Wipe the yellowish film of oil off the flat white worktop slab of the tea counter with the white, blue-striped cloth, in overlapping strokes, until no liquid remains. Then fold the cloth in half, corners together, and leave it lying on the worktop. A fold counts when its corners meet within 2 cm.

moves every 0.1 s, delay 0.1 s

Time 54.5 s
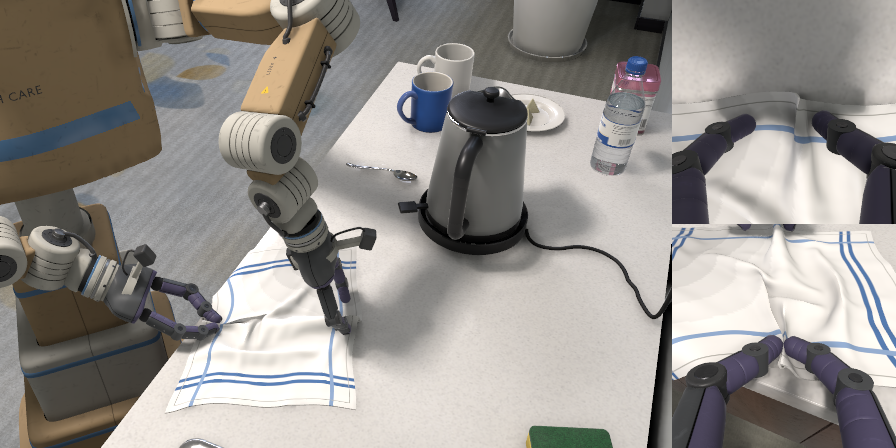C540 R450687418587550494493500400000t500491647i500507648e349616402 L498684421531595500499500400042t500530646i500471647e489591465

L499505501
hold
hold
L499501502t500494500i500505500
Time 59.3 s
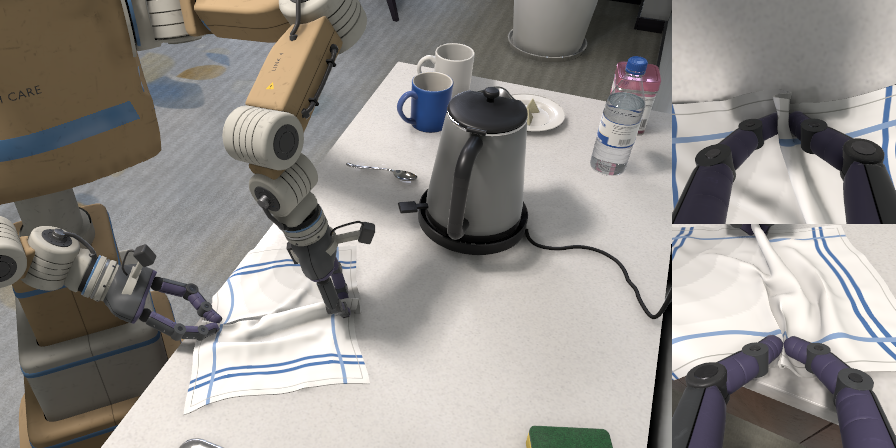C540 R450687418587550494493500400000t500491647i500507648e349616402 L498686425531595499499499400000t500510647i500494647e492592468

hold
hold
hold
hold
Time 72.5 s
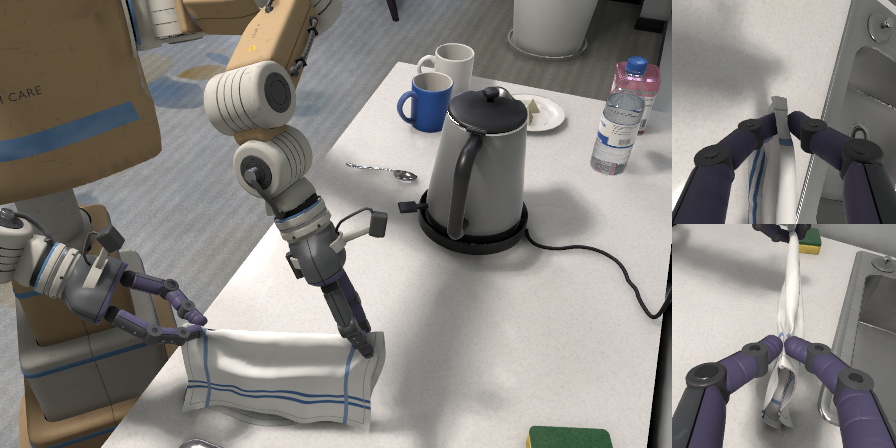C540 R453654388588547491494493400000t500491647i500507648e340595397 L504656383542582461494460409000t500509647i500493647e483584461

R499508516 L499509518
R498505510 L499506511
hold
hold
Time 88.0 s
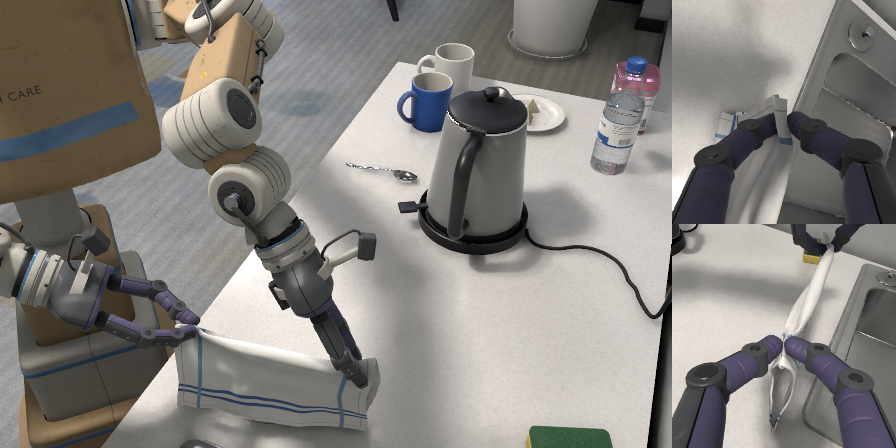C540 R452649383588547500504493400000t500491647i500507648e338594396 L502652369545582465504459409000t500509647i500493648e466588447

hold
hold
hold
hold
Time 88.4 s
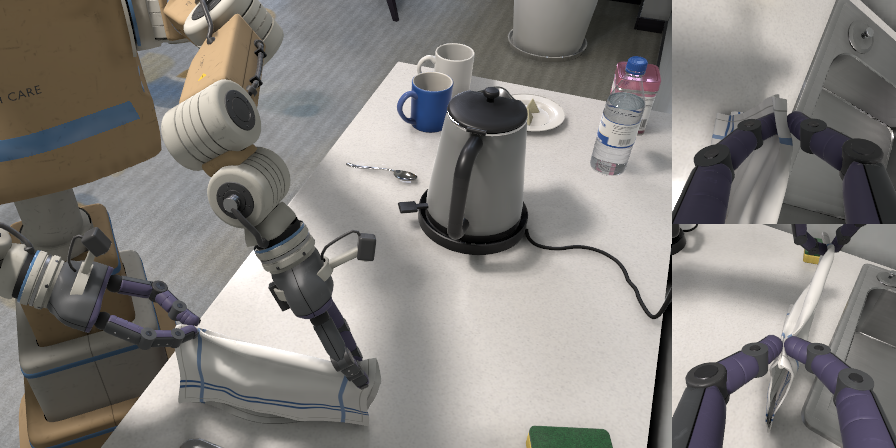C540 R452649383588547500504493400000t500491647i500507648e339594396 L502652369546582465503459409000t500509647i500493648e466588447

L498499503
L498499504
hold
hold
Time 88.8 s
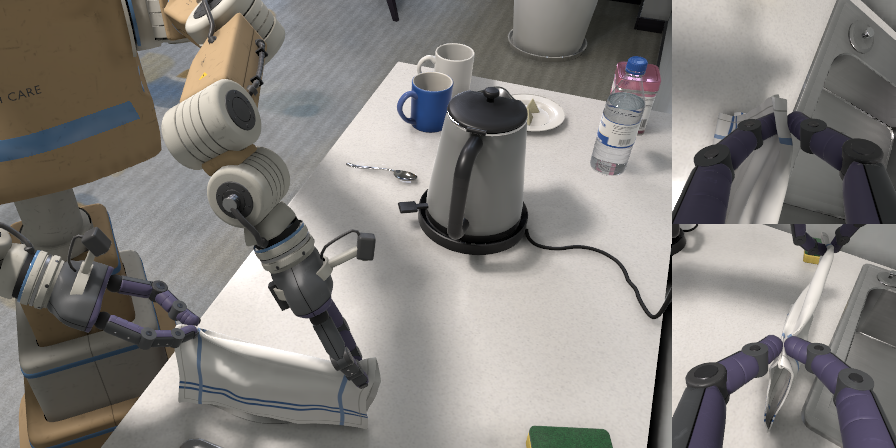C540 R452649383588547500504493400000t500491647i500507648e339594396 L502652369546582465504459409000t500509647i500493648e466588447

hold
hold
hold
hold
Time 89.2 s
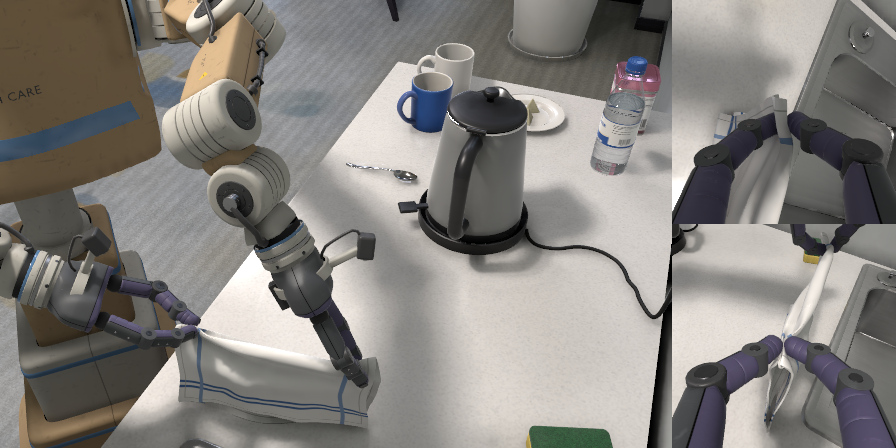C540 R452649383588547500504493400000t500491647i500507648e339594396 L502652370546582465504459409000t500509647i500493648e466588448

hold
hold
hold
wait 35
R498497501 L499493503
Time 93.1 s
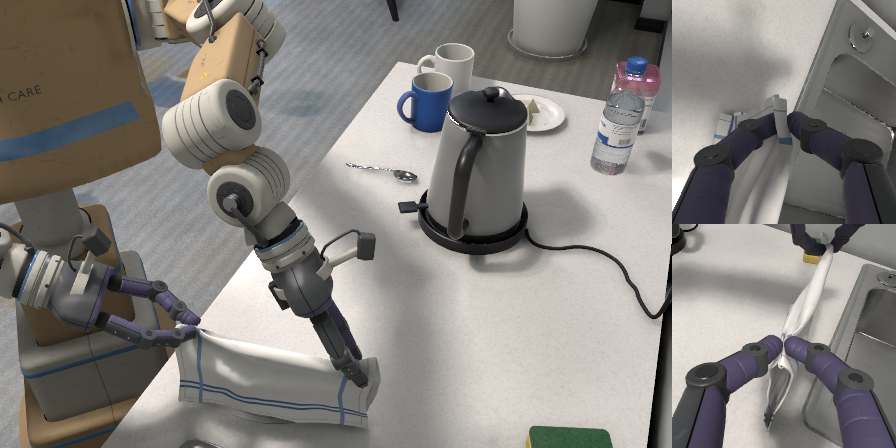C540 R452649383588547500504493400000t500491647i500507648e339594396 L502652370546582465504459409000t500509647i500493648e466588448

L499488505
R498495500 L499485506
R498493500 L500485508
R498493500 L500488510
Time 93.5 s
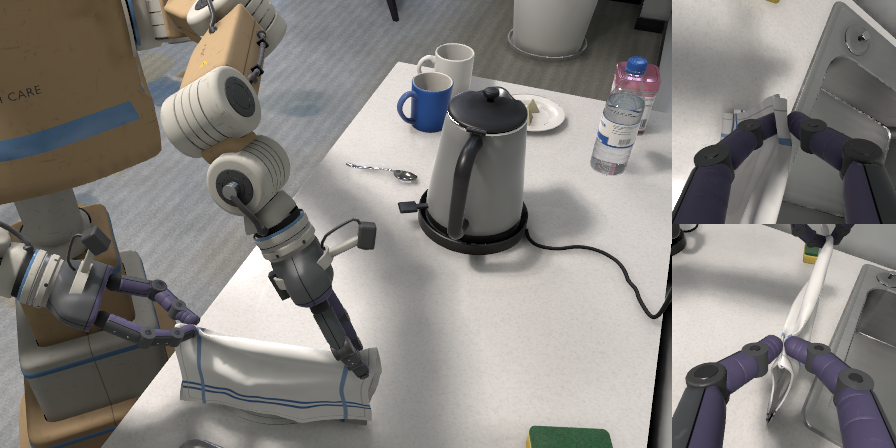C540 R452648383588547500504493400000t500491647i500507648e338594396 L502649370546582465503459409000t500509647i500493648e467585449

R499495501 L499490511
R499497502 L500496513
R499498503 L500500514
R498500503 L499503514
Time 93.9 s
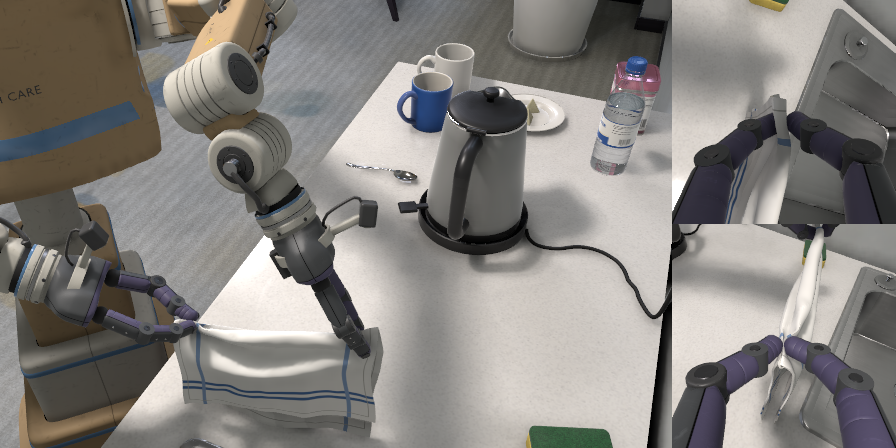C540 R452646383588547500504493400000t500491647i500507648e338593396 L503645375546582465503459409000t500509647i500493648e471582452

R498501503 L499504514
R498501503 L499505512
R498502503 L499506510
R498502503 L499507507
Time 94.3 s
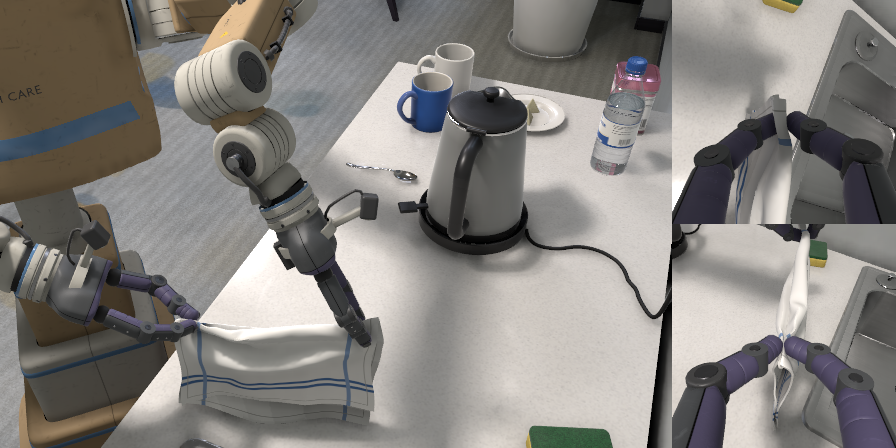C540 R452647384588547500504493400000t500491647i500507648e338593396 L503647379546582465503459409000t500509647i500493648e476581457

R499501502 L499507504
R499501501 L498507501
R498501500 L498506498
L498504495
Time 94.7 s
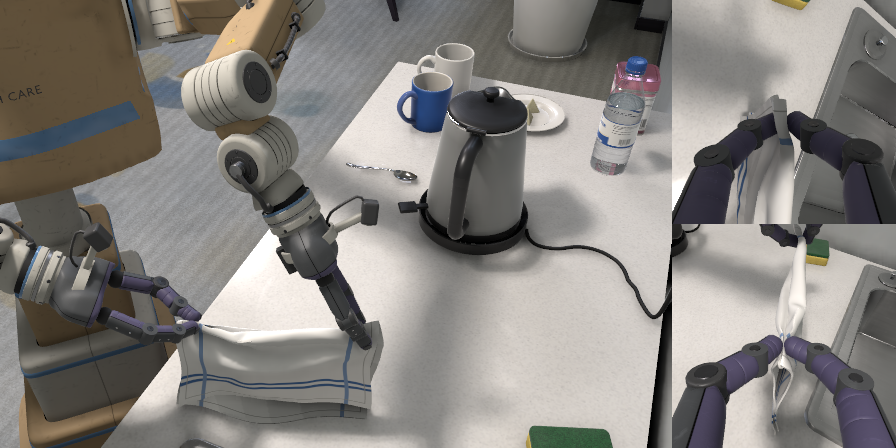C540 R453649385588547500504493400000t500491647i500507648e339594396 L503651381546582465504459409000t500509647i500493648e478583457

R498499500 L498502494
R498499500 L498500497
hold
hold
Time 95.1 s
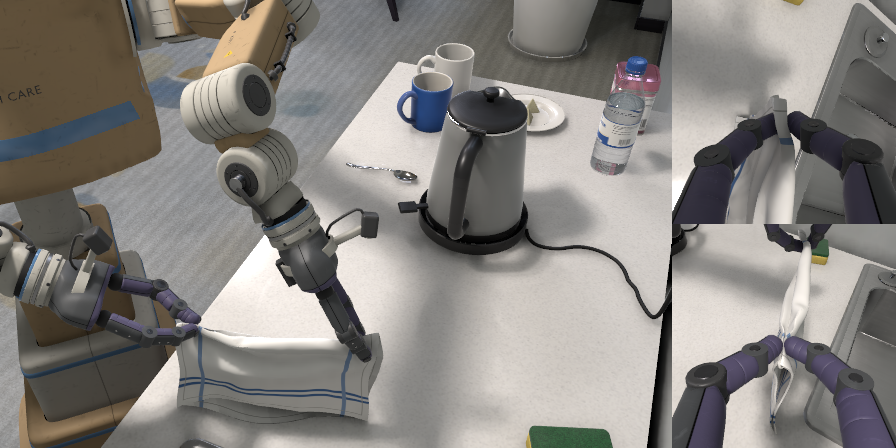C540 R452649384588547500504493400000t500491647i500507648e339594396 L503653379546582465504459409000t500509647i500493648e476584455

hold
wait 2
L498498500
hold
hold
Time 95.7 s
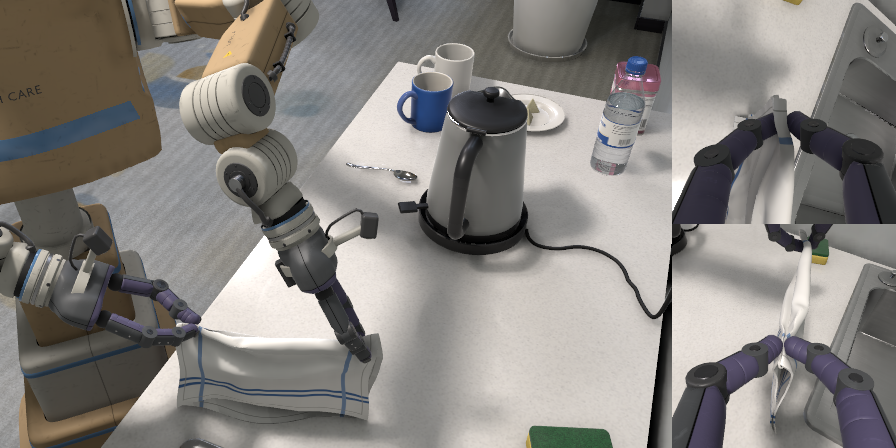C540 R452649384588547500504493400000t500491647i500507648e339594396 L503653378546582465503459409000t500509647i500493648e476584455

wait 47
R498501501 L498500500
R498504501 L498502498
R499505501 L498503497
R499505502 L498502499
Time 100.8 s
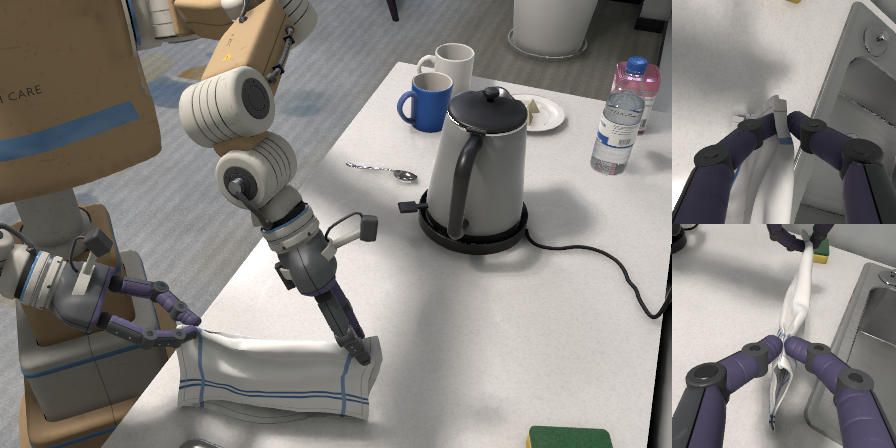C540 R452650384588547500504493400000t500491647i500507648e339595396 L503653378546582465504459409000t500509647i500493648e476585454

R498504504 L498502502
R498504506 L499502505
R499504507499500500500 L500502509499500501500
R500503509 L500502512
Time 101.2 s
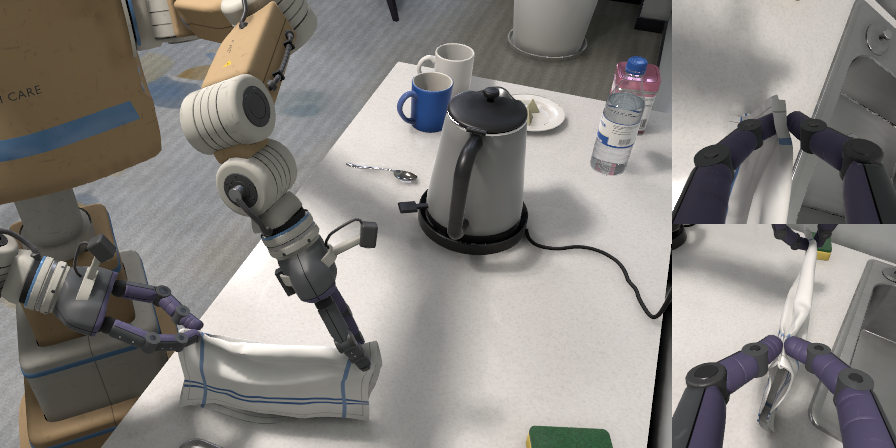C540 R453653385588547500504493400000t500491647i500507648e339597396 L503655378546582465504459409000t500509647i500493648e476586454

R500504511 L500503514499501502500
R499506512499500500500 L500505515499501502500
R500507514 L500507515499501502500
R500508514499500499500e506504503 L500508515499501502500
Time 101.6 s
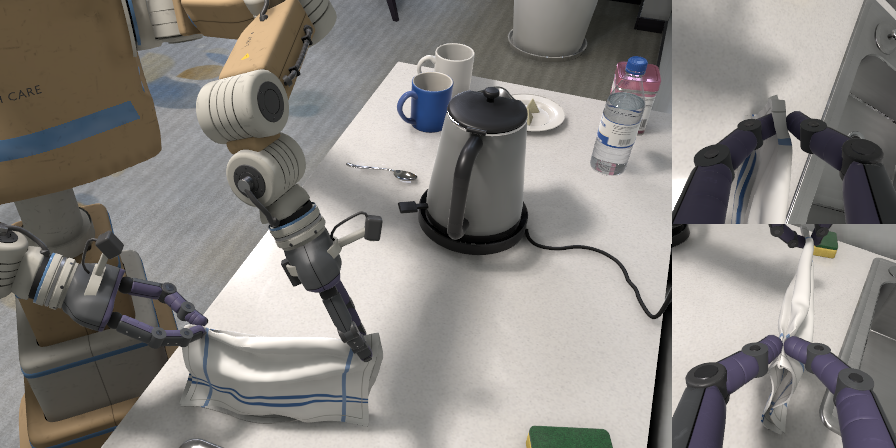C540 R453656389588547500504492400000t500491647i500507648e340597396 L503658383543582463504458409000t500509647i500493648e483586460

R500511515498500499500 L501509516498501502500
R500510514 L501509515498501502500
R499506510 L499505510499501502500
hold
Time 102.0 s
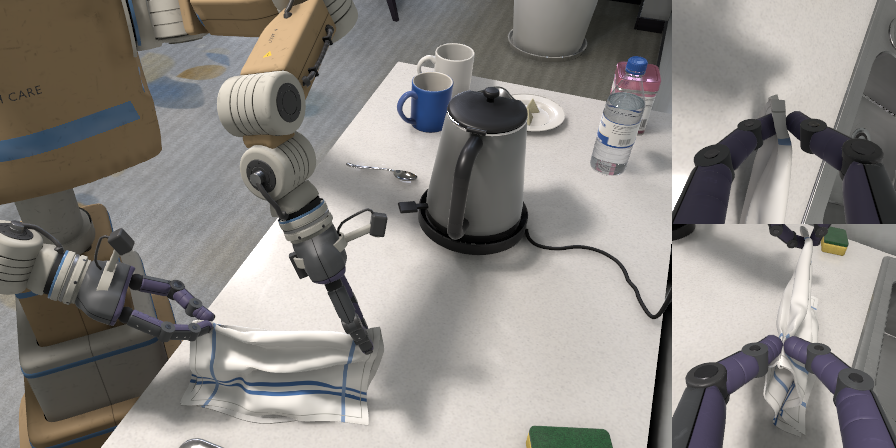C540 R454660395589546499504490401000t500491647i500507648e343599398 L504662389541582461504456410000t500509647i500493648e490588466

R498499500
hold
L499499501
hold
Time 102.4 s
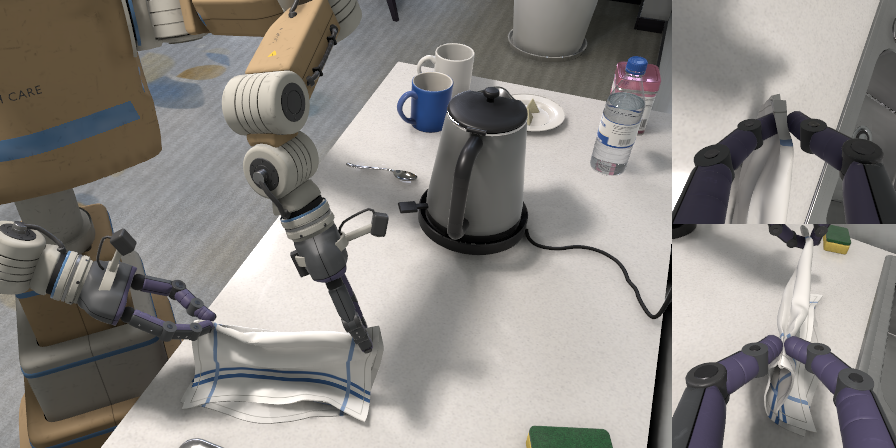C540 R454661396589546499504490401000t500491647i500507648e343599398 L504663390539583460504455411000t500509647i500493648e490588467

hold
hold
hold
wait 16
R499503506499500499500 L499502506
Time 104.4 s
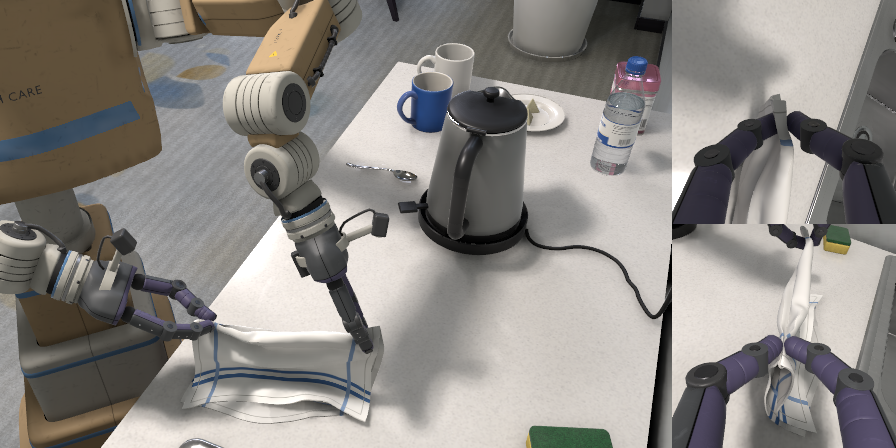C540 R454661396589546499504490401000t500491647i500507648e343599398 L504663390539583460504455411000t500509647i500493648e490588467

R499508511 L500507511499501501500e507503508
R500512516499500499500 L501512516498502503500e512505514
R501515518498500499500 L502514519497502503500
R501517520 L502516520497502503500
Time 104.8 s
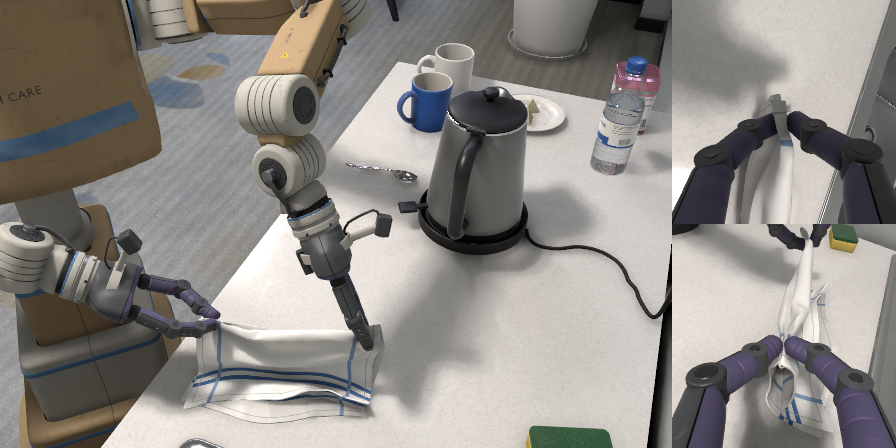C540 R454666401589545498504488401000t500491647i500507648e344602398 L505667395537583458503454411000t500509647i500493648e493589471

R500519521498500500500 L501517520497502504500
R500518520498499499500 L501517520498502504500
R501518519498500499500 L501516520498501503500
R500516517498500499500 L501514517497501503500
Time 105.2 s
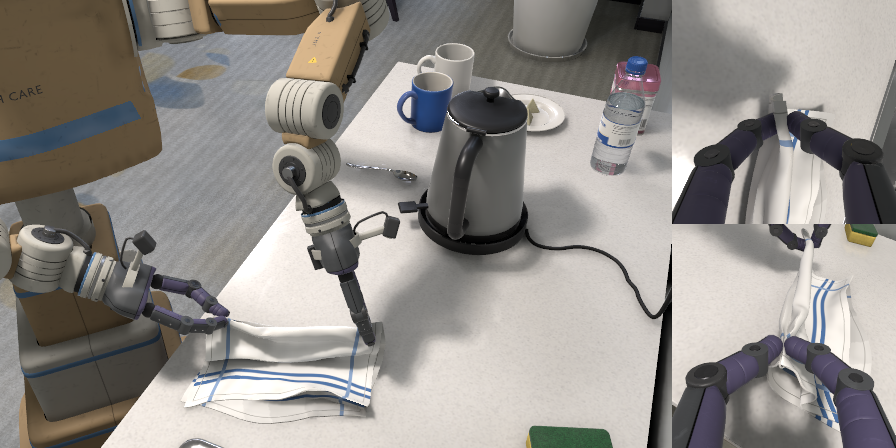C540 R455675409590544497504485401000t500491647i500507648e348608400 L506675403531583454503450413000t500509647i500493648e500594481

R500514515498500499500 L500513515497502503500
R500512513 L500510513498502502500
R500509511 L500507511499501502500
R499504506499500500500 L499503506499501501500
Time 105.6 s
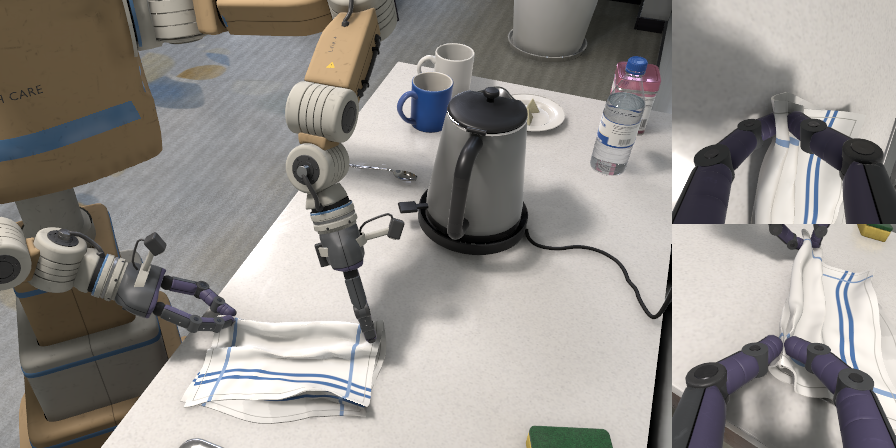C540 R456681416590543496504483401000t500491647i500507648e351614403 L507681409527582450503448415000t500509647i500493648e504599490

hold
hold
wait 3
R499499500 L500498500
hold
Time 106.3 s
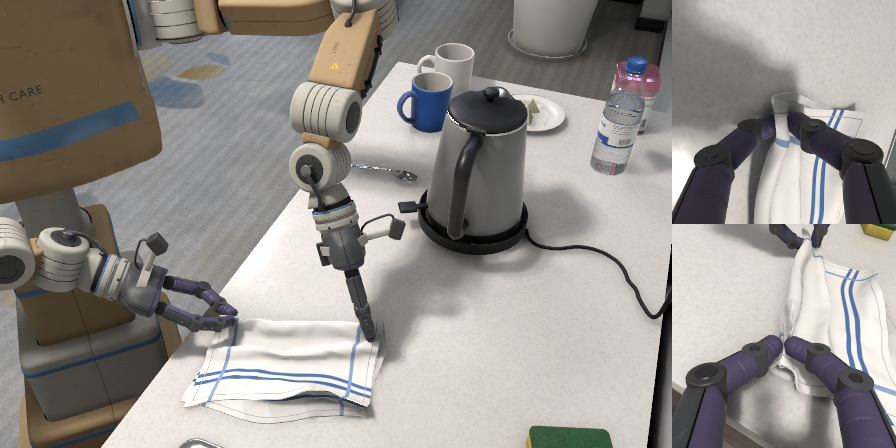C540 R456682416590544496504483402000t500491647i500507648e352615404 L507682410527582450503447415000t500509647i500493648e505600492

hold
R498498500
hold
hold
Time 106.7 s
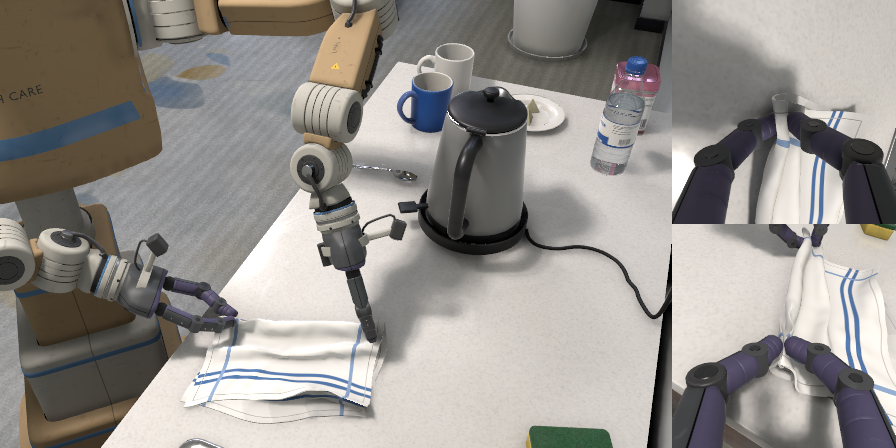C540 R456682416590544496504483402000t500491647i500507648e352615404 L507682410527582450503447415000t500509647i500493648e505600492

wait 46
R498500504
R497501506
R497501506
R497500506
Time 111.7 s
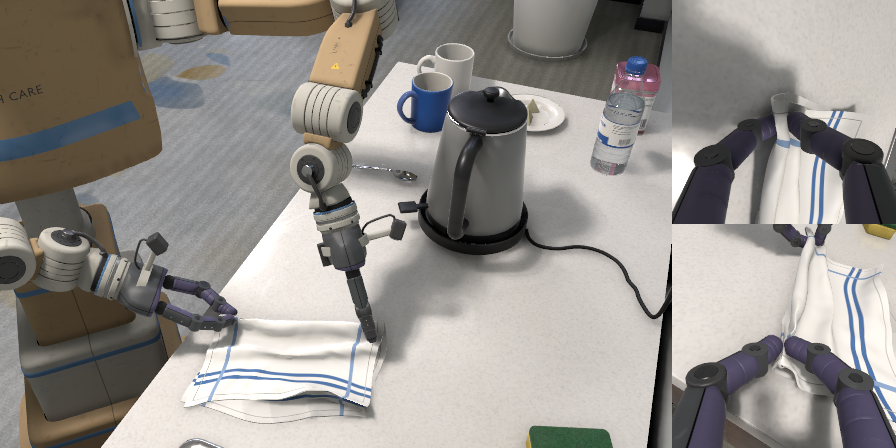C540 R456683418590544496504483402000t500491647i500507648e352615404 L507682410527582450503447415000t500509647i500493648e505600492

hold
R498499502
hold
hold
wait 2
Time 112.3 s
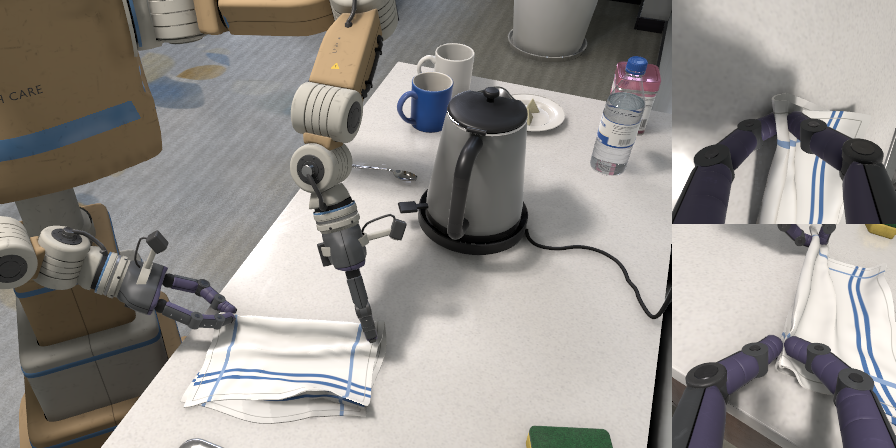C540 R455683419590544496504483402000t500491647i500507648e352615404 L507682410527582450503447415000t500509647i500493648e505600492

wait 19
Rt500515493
Rt500508495i500488493 Lt500492496i500512494
Rt500496498i500503497 Lt500504498i500496498
Rt500487499i500514499 Lt500513499i500486499
Rt500486500i500516500 Lt500514500i500483500
Li500487500
Ri500505500 Lt500503500i500494500
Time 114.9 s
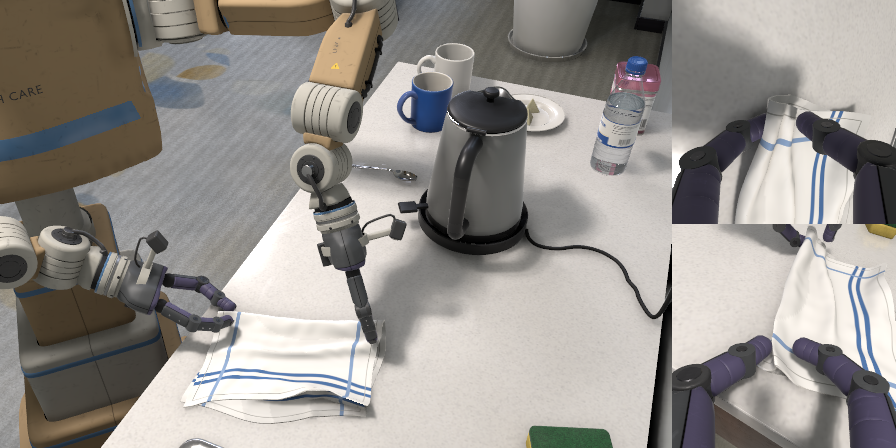C540 R455683419590544496504483402021t500480646i500517646e352615404 L507682410527582450503447415021t500520646i500483646e505600492

Li500499500
hold
L498497500
L498496500
L498495499501500500500
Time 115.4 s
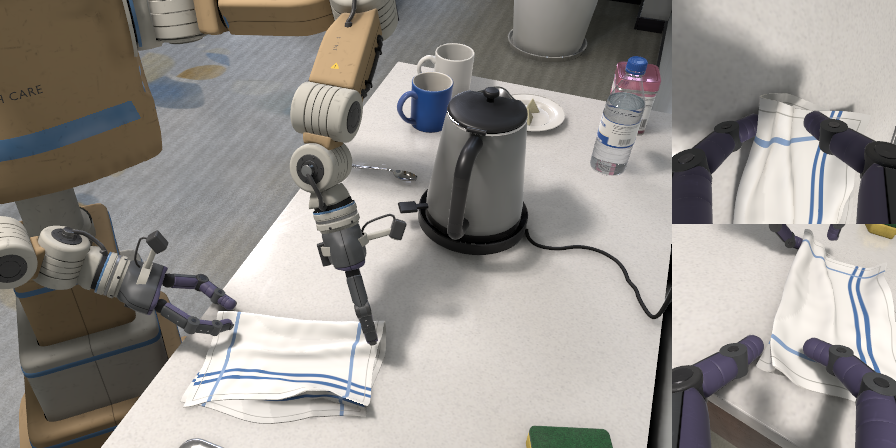C540 R455683419590544496504483402029t500476646i500522646e352615404 L507682410527582450503447415029t500523646i500478646e505600492

R498498501 L498495498502500500500
R496496501 L499493497503500500500
R494493500 L498491497505500500500
R492489501 L498488497506500500500
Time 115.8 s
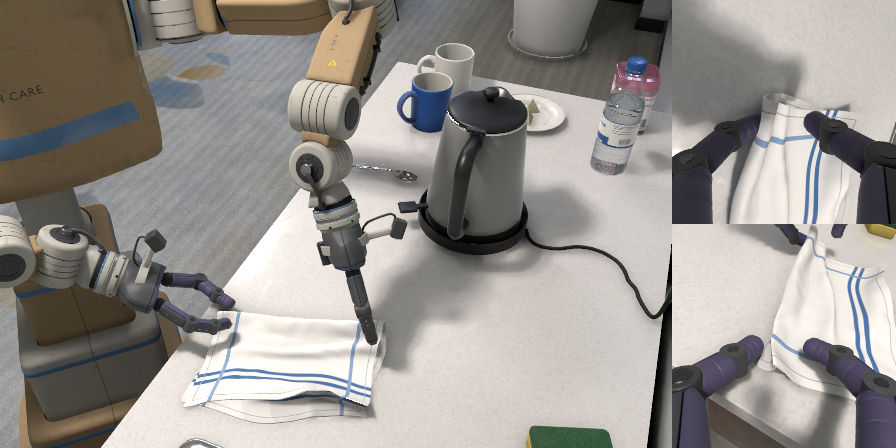C540 R455682419590544496504482402029t500476646i500522646e352615404 L507680409526584453503450413029t500523646i500478646e504598490

R490485502 L498485495506500500500
R488480502 L498482492508500500500
R486477501 L497480489509500500500
R484475501 L495480483509500500500
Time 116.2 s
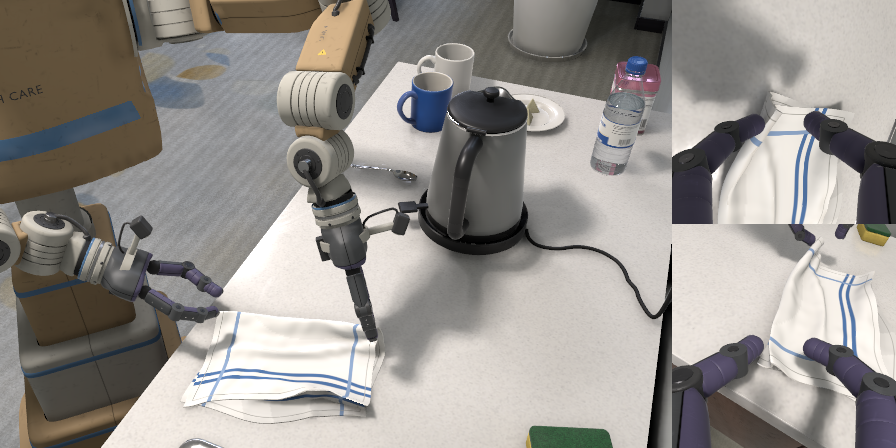C540 R451676419590544496504483402029t500476646i500522646e349609401 L507674406526589462503460408029t500523646i500478646e501594483

R482475502 L495482479510499500500
R481477502 L495487476510499500500
R481478501 L494492474509500500500
R485483501 L495496477506500499500
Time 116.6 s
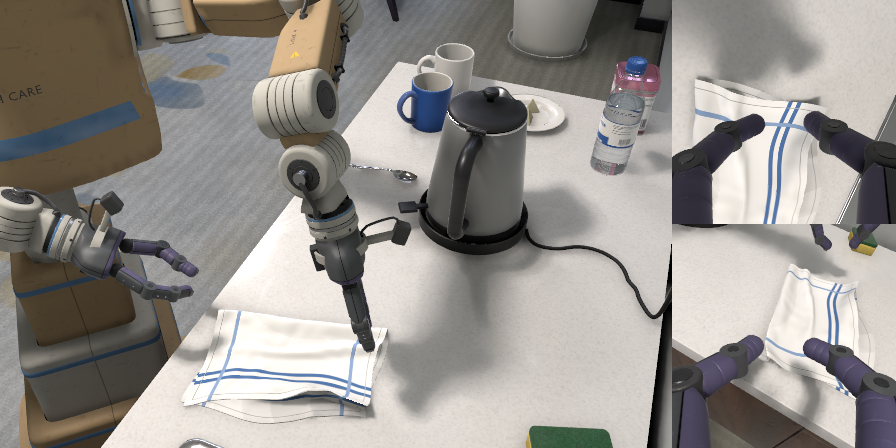C540 R443665419590544496504482402029t500476646i500522646e343600398 L505668396525594476504474404029t500523646i500478646e491589467

R488489502 L496497481504500499500
R493494502 L498498490
R497497501 L498498498
L499498501
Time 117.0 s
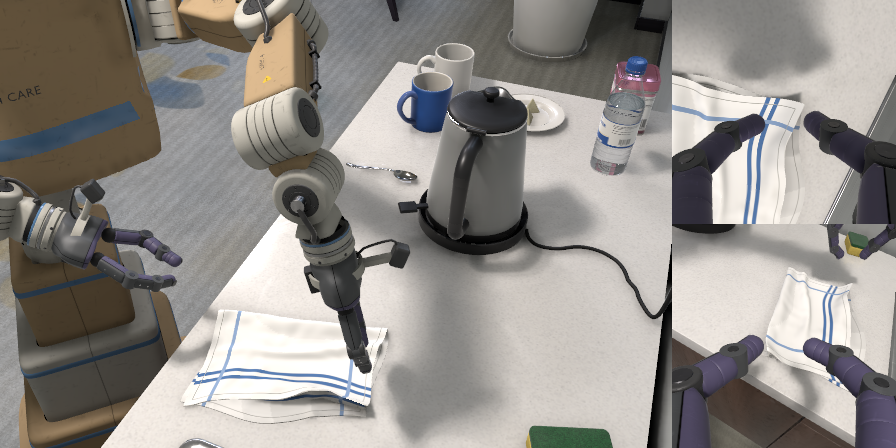C540 R439662419590544496504483402029t500476646i500522646e339595396 L504668389525595481504480402029t500523646i500478646e479590455

hold
hold
hold
hold
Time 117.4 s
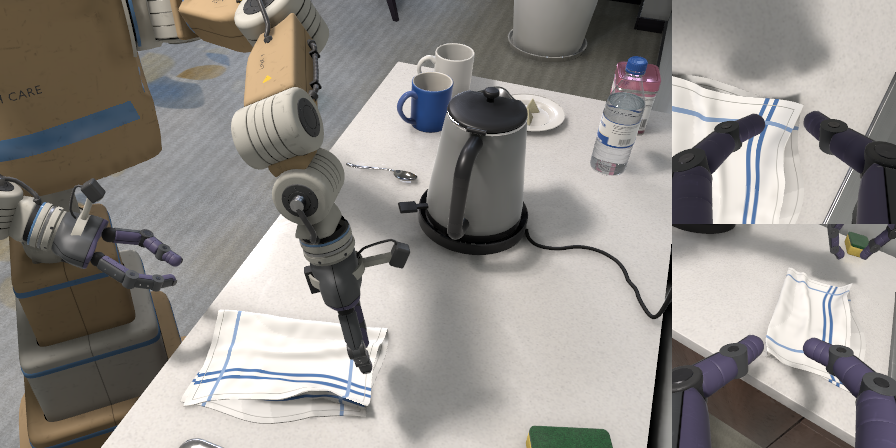C540 R439662419590544496504482402029t500476646i500522646e339595396 L504667389525595481504479402029t500523646i500478646e479590455

hold
L498498503
hold
hold
hold
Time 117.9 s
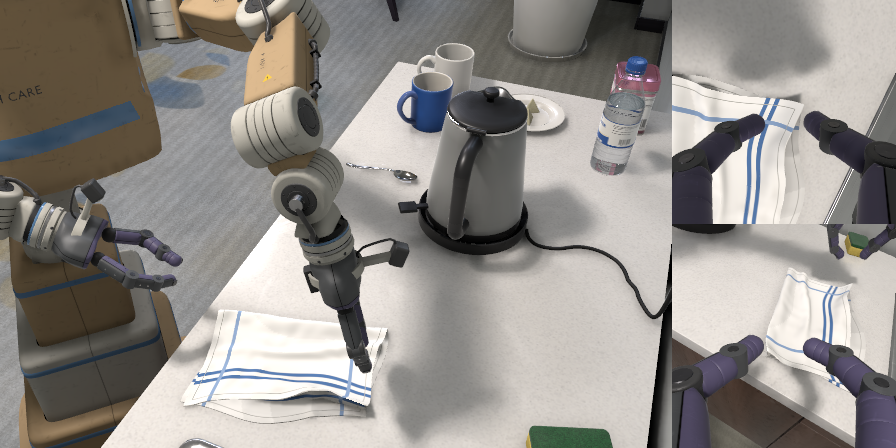C540 R439662419590544496504483402029t500476646i500522646e339595396 L504667389525595481504479402029t500523646i500478646e480590455

L497506496499500498500
L495514490497500496500
L495518486496501495500
L495519485495501495500
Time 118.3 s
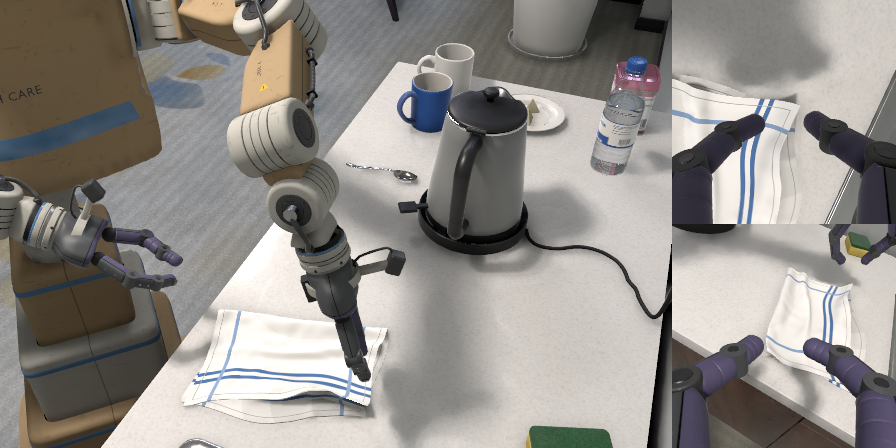C540 R439662419590544496504483402029t500476646i500522646e339595396 L503671387528594479503477403029t500523646i500478646e479592454

L495517487496500495500
L496514490496500496500
L496510492
L497509493
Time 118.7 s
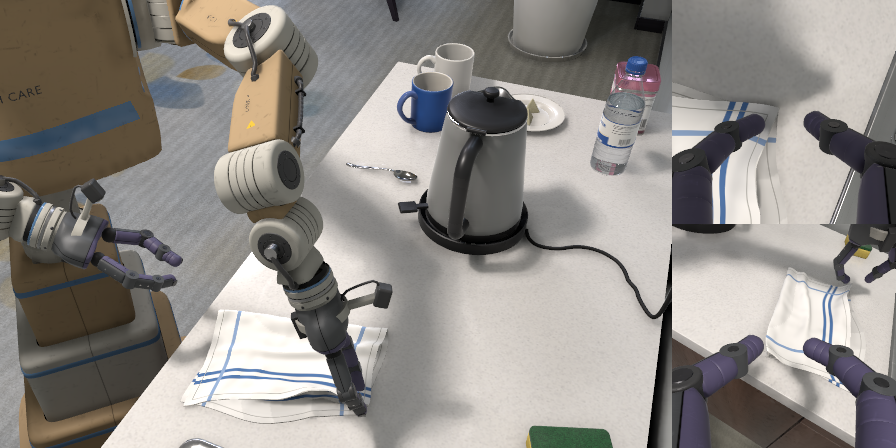C540 R439662419590544496504483402029t500476646i500522646e339595396 L502679380534590474501472404029t500523646i500478646e476598450

L497507494
L497505495
L498504497500500499500
L498503500
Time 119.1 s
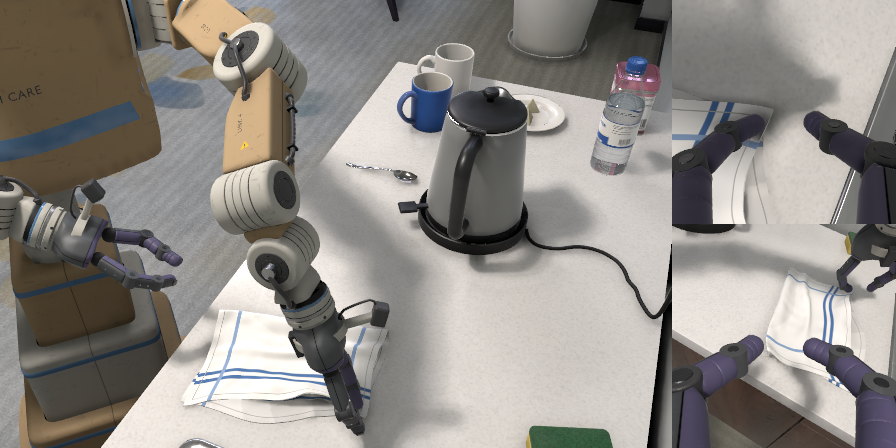C540 R439662419590544496504483402029t500476646i500522646e339595396 L502683377534590473501471404029t500523646i500478646e472602447

L498500501
hold
L499494502
L499489502
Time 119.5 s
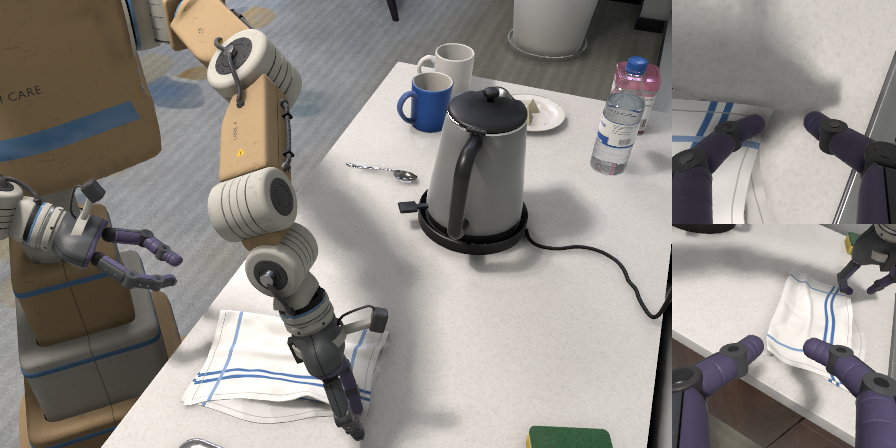C540 R439662419590544496504482402029t500476646i500522646e339595396 L502684376535590473501471404029t500523646i500478646e471604447

L499482504
L499476507
L500471511
L501467515
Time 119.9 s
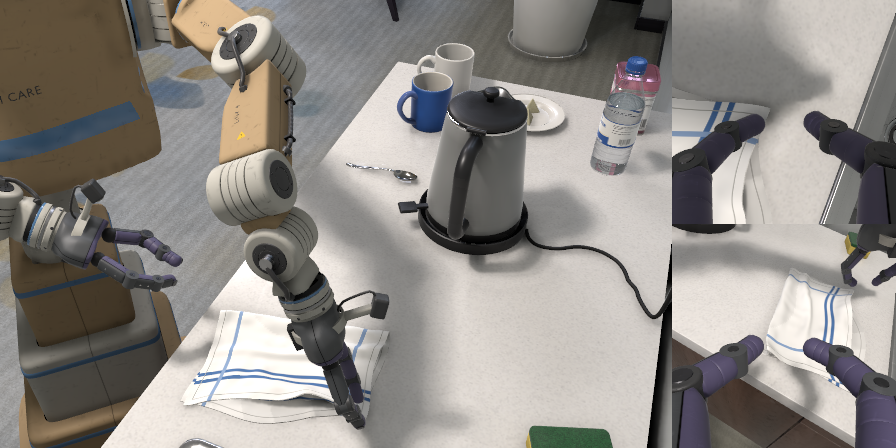C540 R439662419590544496504483402029t500476646i500522646e339595396 L502677377535590473500471404029t500523646i500478646e473599448

L501467517
L501470517
L501476515e505483510
L500483512
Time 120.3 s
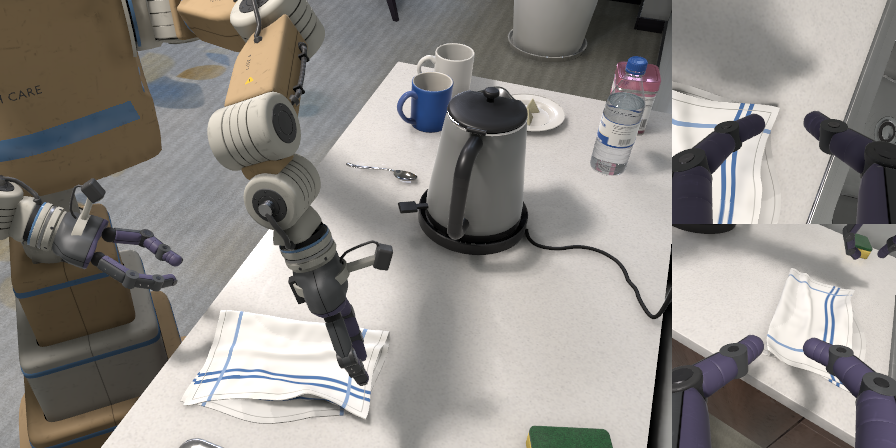C540 R439662420590544496504483402029t500476646i500522646e339595396 L503665382535590472500470404029t500523646i500478646e479589455

L499491507
hold
hold
hold
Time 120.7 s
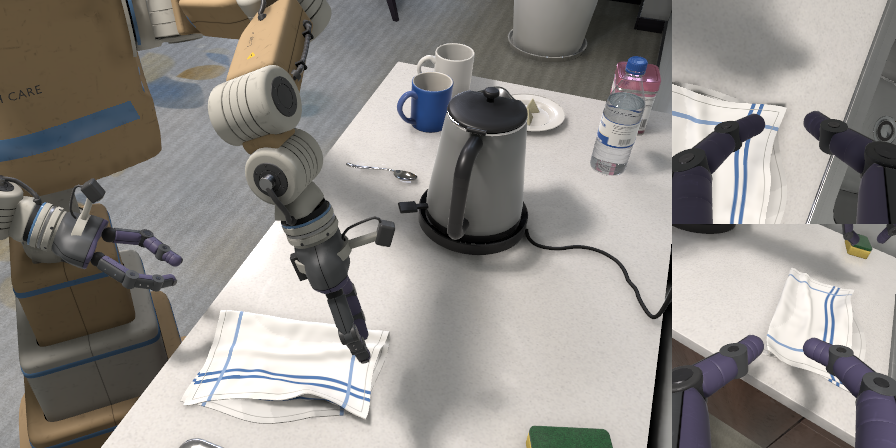C540 R439662419590544496504483402029t500476646i500522646e339595396 L503659386535590473500471404029t500523646i500478646e480585458

hold
hold
hold
hold
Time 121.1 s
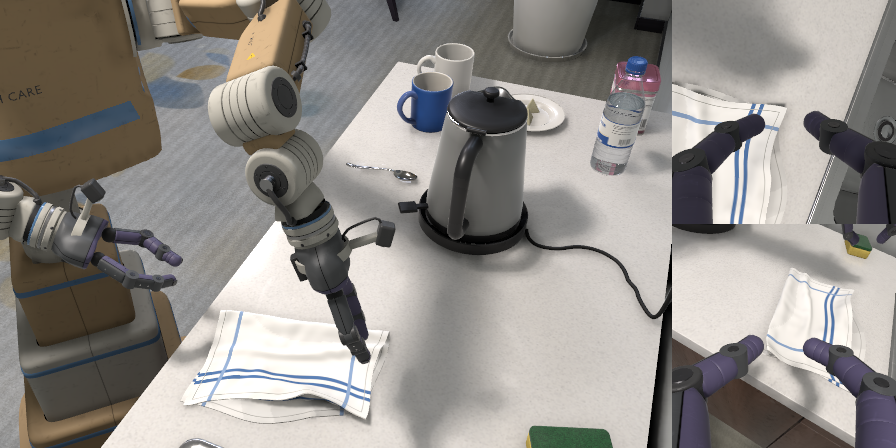C540 R439662419590544496504483402029t500476646i500522646e339595396 L503660386535590473501471404029t500523646i500478646e480585458

hold
hold
hold
hold
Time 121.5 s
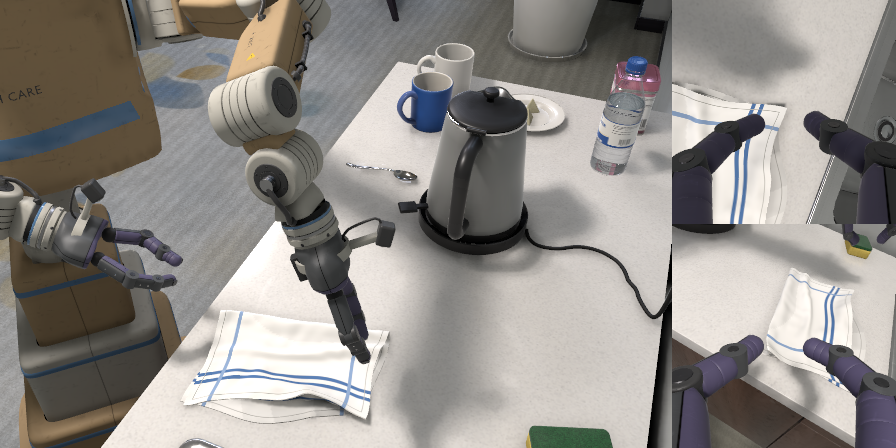C540 R439662419590544496504483402029t500476646i500522646e339595396 L503660386535590473501471404029t500523646i500478646e480585458

done
